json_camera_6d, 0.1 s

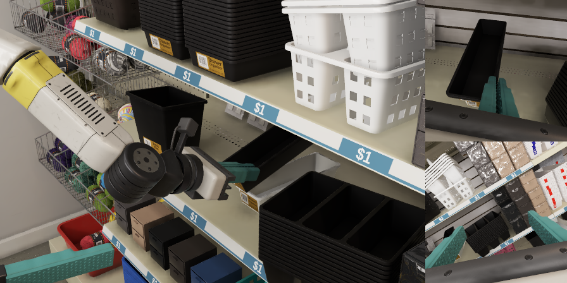R -79 148 482, 87 -17 46, 46 61 -64, 110. L 69 57 1022, 73 3 68, 60 45 -66, 4. Camera 614, -3 -90 -43
{"right": {"position": [-0.079, 0.148, 0.482], "rotation": [0.176, -0.771, -0.612, 0.461, 0.614, -0.641], "gripper": 0.110}, "left": {"position": [0.069, 0.057, 1.022], "rotation": [0.329, -0.892, -0.310, 0.599, 0.451, -0.661], "gripper": 0.004}}

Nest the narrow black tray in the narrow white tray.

{"right": {"position": [-0.080, 0.148, 0.482], "rotation": [0.174, -0.771, -0.612, 0.462, 0.613, -0.641], "gripper": 0.110}, "left": {"position": [0.074, 0.055, 1.028], "rotation": [0.309, -0.894, -0.325, 0.602, 0.448, -0.661], "gripper": 0.000}}
